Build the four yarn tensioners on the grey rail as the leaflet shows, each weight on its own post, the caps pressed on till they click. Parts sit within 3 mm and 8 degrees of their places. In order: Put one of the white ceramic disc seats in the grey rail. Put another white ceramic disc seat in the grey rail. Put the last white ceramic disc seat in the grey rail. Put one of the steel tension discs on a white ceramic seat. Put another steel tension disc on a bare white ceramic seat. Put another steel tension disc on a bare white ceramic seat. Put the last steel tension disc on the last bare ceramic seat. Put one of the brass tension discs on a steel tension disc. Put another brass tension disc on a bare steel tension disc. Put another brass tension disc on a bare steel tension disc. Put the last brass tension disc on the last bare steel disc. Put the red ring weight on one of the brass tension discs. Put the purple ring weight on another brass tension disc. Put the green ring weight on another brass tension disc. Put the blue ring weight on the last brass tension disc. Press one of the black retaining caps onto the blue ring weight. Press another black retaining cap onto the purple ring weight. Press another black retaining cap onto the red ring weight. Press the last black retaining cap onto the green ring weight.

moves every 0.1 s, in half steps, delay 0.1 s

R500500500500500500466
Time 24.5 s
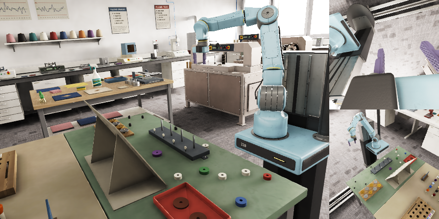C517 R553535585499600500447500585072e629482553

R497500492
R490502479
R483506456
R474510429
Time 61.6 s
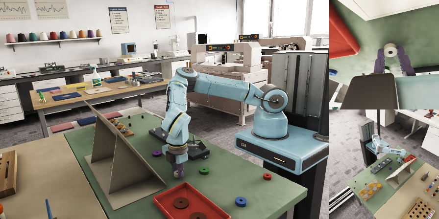C517 R504613428500600500447500585026e519541506

R486468601
R488470603
R486472605
R486472607e534478588
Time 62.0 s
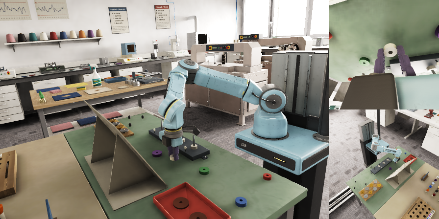C517 R501606448500600500447500585026e524534524

R486472605e537480583
R484474605e541478579
R484474607e546478576
R486476607e548482572
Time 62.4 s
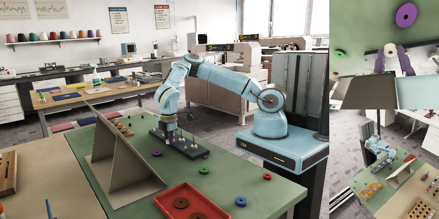C517 R497600471500600500447500585026e532529543

R486476605
R486476605
R486478607
R486482607
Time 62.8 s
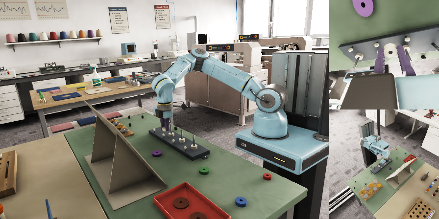C517 R494594495500600500447500585026e543525558

R484486607e545496547
R486490607e541502545
R488496591
R490502571
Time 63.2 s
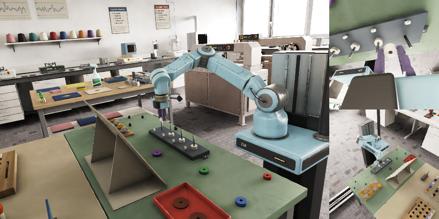C517 R490591518500600500447500585026e553524569

R493508543
R497510522
R499508506
R500508502
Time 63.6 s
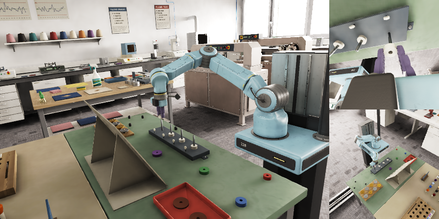C517 R489592529500600500447500585026e557525573

hold
hold
hold
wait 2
R498504500
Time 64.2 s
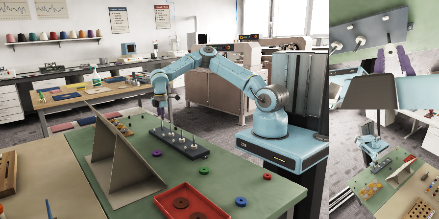C517 R489593530500600500447500585026e556525573

R498510500
R500516500
R500520500
R500528500
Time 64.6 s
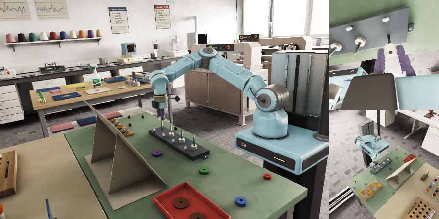C517 R489595529500600500447500585026e556526573

R500536500
R500542500
R500544498
R500542500
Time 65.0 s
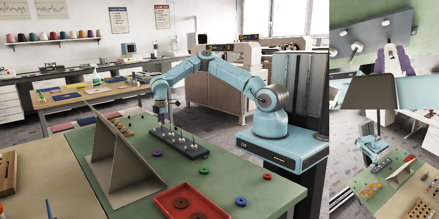C517 R489603530500600500447500585026e554530574

R500532500
R500522498
R500512500e496516504
R500504500e498512504
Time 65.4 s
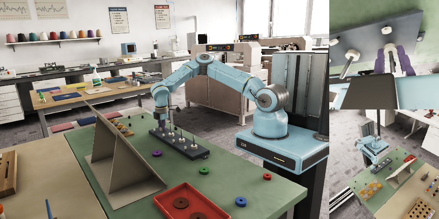C517 R489610530500600500447500585026e553535575

R500502500e498504500
hold
hold
R500500500500500498510
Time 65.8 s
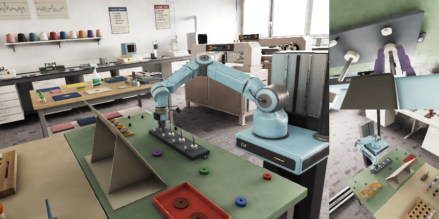C517 R489611530500600500447500585026e553536575

hold
hold
hold
hold
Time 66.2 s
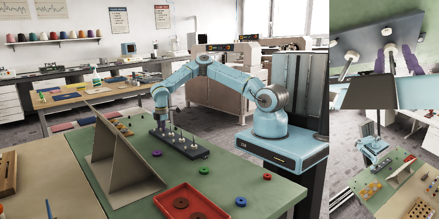C517 R489611530500600500447500585037e552536575

R500500496
R503496494
R502478496
R500458500
R498432500
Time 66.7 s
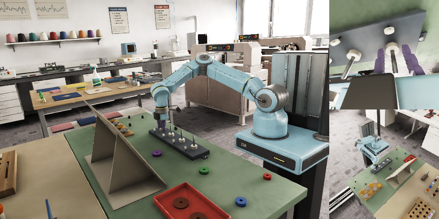C517 R489609529500600500447500585037e553534575

R493418495500500500519
R473428473
R448452448
R437472436500500500500
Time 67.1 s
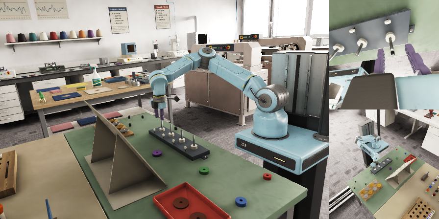C517 R486593526500600500447500585049e553525570

R442482441
R459492457e460514461
R473498473
R485500488
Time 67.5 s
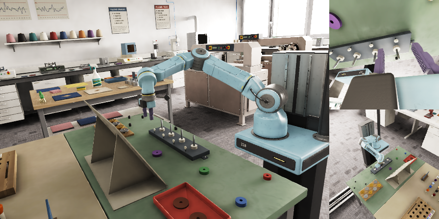C517 R475589514500600500447500585056e543526558

hold
hold
hold
B500498500
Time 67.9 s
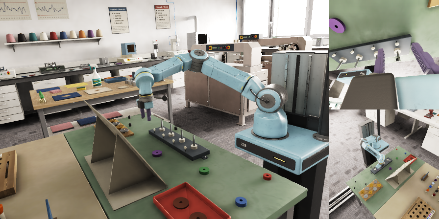C517 R473589512500600500447500585056e541527556

B500491500
B500482500
B500472500
B500463500
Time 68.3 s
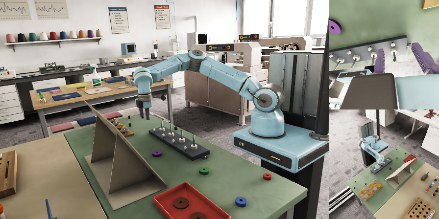C517 R470589517500600500447500585056e539527560

B500455500
B500449500
B499443501
B499439501
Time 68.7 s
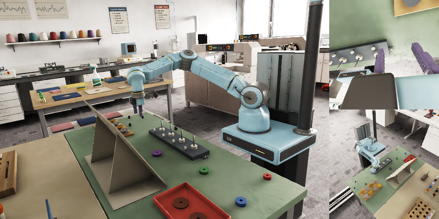C517 R459589534500600500447500585056e529527576

B500436500
B500435500
B500435500
B500436500
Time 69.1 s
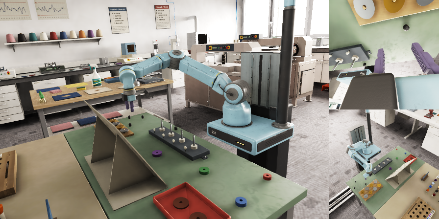C517 R444589558500600500447500585056e514527600

B499439500
B499444501
B500449501
B500456500
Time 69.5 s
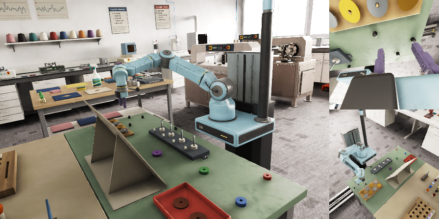C517 R431589581500600500447500585056e500527623

B500464500
B500472500
B500481500
B500490500
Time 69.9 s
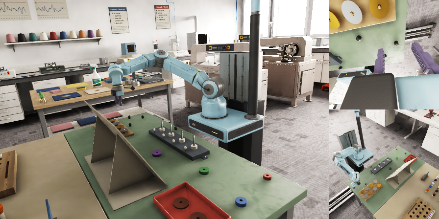C517 R423589593500600500447500585056e491527637

hold
hold
hold
hold
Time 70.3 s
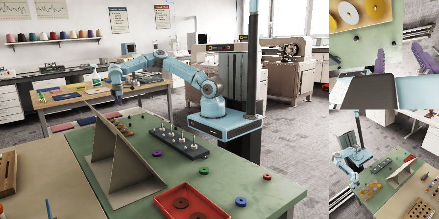C517 R422589594500600500447500585056e490527639

R498500500
R491502493
R482506482
R465516468
R451526454
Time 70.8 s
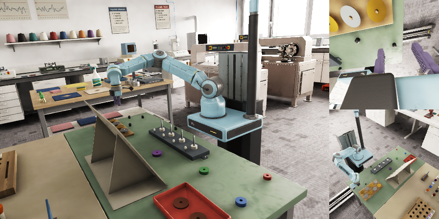C517 R420589593500600500447500585056e488528637

R442534445
R440538443
R440540443
R444538447
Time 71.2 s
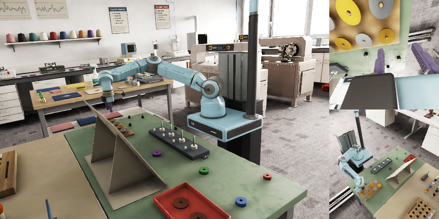C517 R408596581501600500447500585056e477536623

R453532456
R465526470
R480518484
R491514493
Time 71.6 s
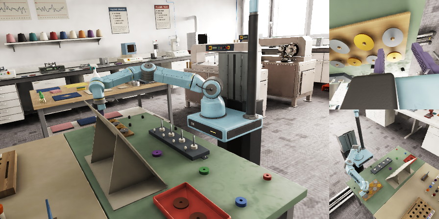C517 R398603572501600500447500585056e470544609

hold
hold
hold
R500500500
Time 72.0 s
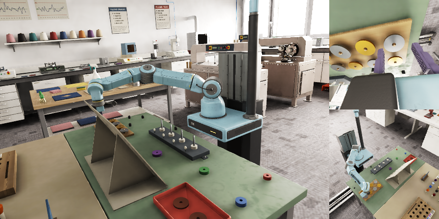C517 R397605571500600500447500585056e469546607

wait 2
R502510498
R502518496
R502524496
R500524498
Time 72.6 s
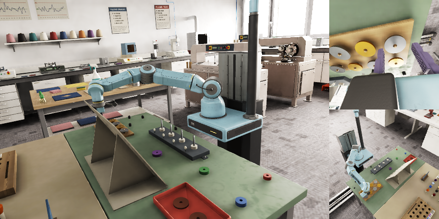C517 R397607570500600500447500585056e469547608

R498516504
R497506506
hold
hold
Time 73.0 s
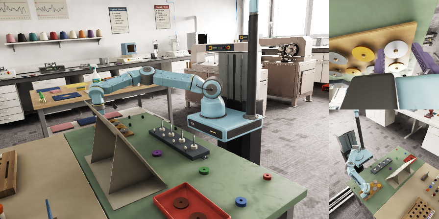C517 R397611571500600500447500585056e469549608

R500502500500500500484
hold
hold
hold
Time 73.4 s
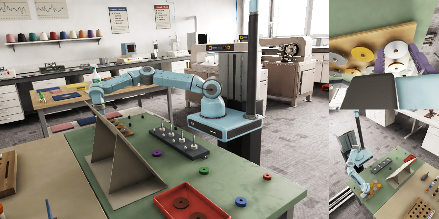C517 R397611571500600500447500585048e469549608

hold
hold
hold
R500500500500500500490
hold
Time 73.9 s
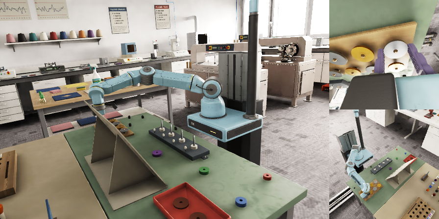C517 R397611571500600500447500585047e469549608

hold
hold
hold
R500488500
R502476498
